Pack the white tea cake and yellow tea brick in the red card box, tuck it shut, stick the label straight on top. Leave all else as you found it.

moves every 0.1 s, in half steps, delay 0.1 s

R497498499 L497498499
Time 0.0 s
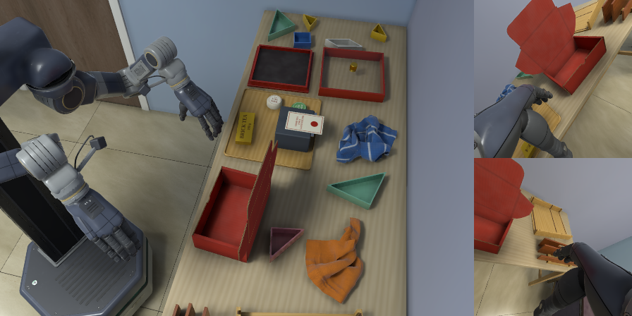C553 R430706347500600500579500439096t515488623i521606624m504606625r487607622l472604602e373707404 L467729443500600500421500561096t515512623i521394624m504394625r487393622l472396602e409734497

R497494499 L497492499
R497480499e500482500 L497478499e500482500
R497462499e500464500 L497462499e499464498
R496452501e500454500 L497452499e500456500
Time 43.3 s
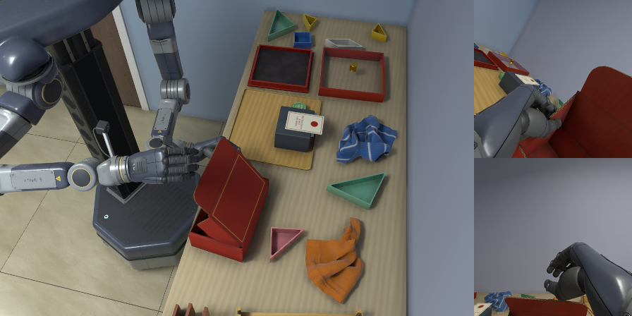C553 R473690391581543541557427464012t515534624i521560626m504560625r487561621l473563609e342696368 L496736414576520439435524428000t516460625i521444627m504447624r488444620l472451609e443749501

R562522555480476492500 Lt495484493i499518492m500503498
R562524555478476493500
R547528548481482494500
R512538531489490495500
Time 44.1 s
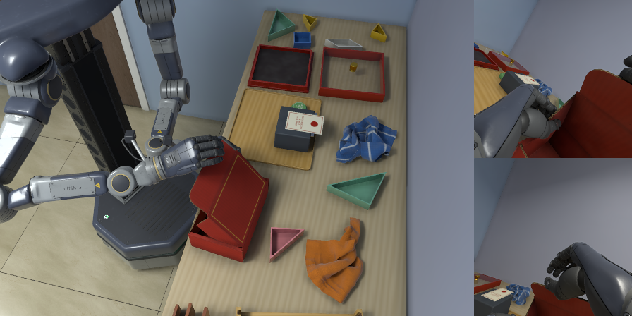C553 R481705405575546548557419487008t518539623i521561626m504561625r487562621l473564609e354704367 L496737414576521439435525428000t514461625i520445626m504448624r488444620l472451609e443749501

R512540499489514530500t496483502i500506500m500506500r500506500l500506500 Lt497482493i500518493m500502499
R518528498487514533500t495478501i500508500m500508500r500508500l500508500
R517518496487516533500t495484500i500505500m500505500r500505500l500505500
R519514496487516531500t494476499i500511500m500511500r500511500l500511500
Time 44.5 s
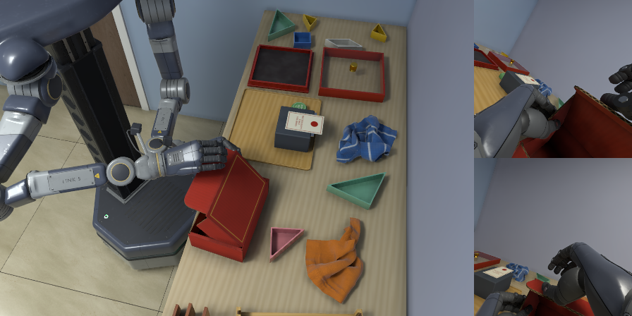C553 R483711405568563538571431487030t518525624i521570626m504570625r487570621l473572609e356698364 L496737414576521439435525428000t514461625i520445626m504449624r488444620l472451609e443749501

R521512495487516531500t494482500i500505500m500505500r500505500l500504500
R522510493487516533500t493476498i500511500m500511500r500511500l500511500
R517510493487516533500i500507500m500507500r500507500l500507500
R513514494487516533500t493481498i500507500m500507500r500507500
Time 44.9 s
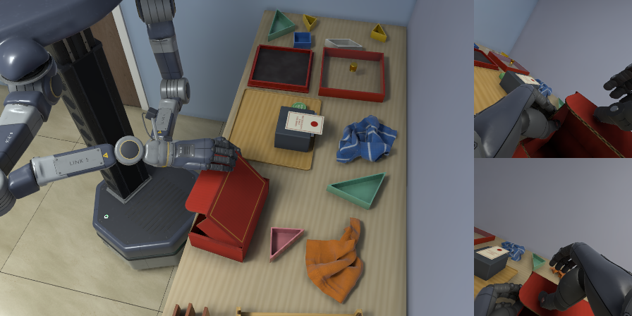C553 R487714403554580524584448483057t516508623i521580626m504580625r487580622l472583610e367681359 L496737414576521439435525428000t514461625i520446626m504449624r488444620l472451609e443749501

R509518496487516533500t494488499l500502500
R509518496485516532500t496494500
R508516494485516532500t500503501e562442520
R508516494487516533500t502513502e556472515
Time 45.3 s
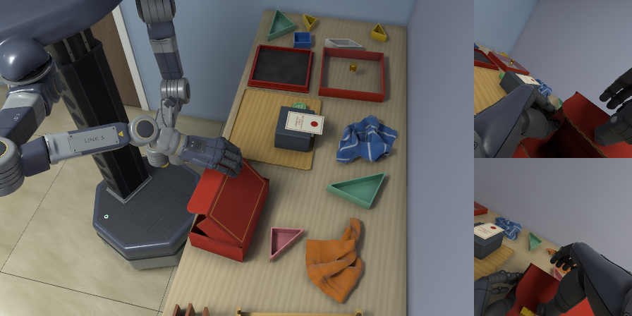C553 R489718401532594509593471476074t513496623i521584626m504584625r487585622l472587610e383658362 L496737414576521439435525428000t514461625i520446626m504449624r488444620l472451609e443749501

R507518495488514532500t502509502i500498500m500498500r500498500l500498500e558480518
R507518495487514531500t502515502i500494500m500496500
R508516497488512525500t501521500i500489499m500493499 Lt498482493
R511518498492506513500t501523500i500489499m500494499
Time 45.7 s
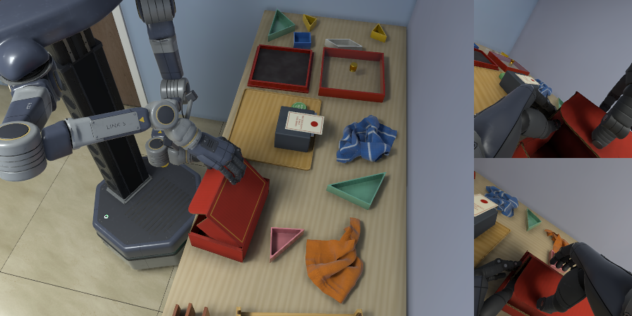C553 R489722400509600499594491468060t516504625i521578625m504581625r487583622l472585610e396653367 L496737414576521439435525428000t514461625i520445626m504449624r488444620l472451609e443749501

R515522494498502504500t500522498
R517526493503500508500t500512499i500495500m500495500r500488500l500489500
R517524493505500511500t500503499i500498500m500497500l500488500
R511518498t500501499i500499500
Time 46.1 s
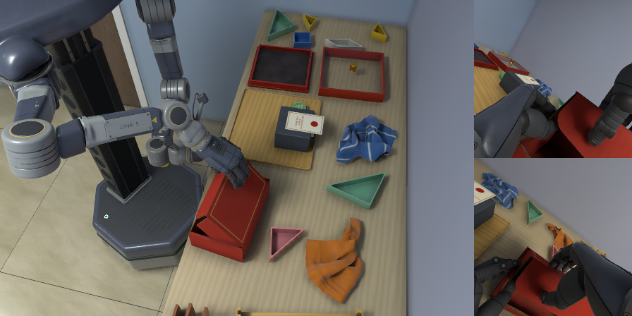C553 R492726399503600499594497467047t515512625i521573625m504575624r487574622l472576610e400655368 L496737414576521439435525428000t514461625i520446626m504449624r488444620l472451609e443749501

R503512501499500503500t500502500m500500501
Rt500502500i500502501m500501501
Rt500501500
Rt500501500i500502501m500501500 L499502503t499489496i500511496m500501499
Rt499500500 L496502505t500498500i500502500m500501500
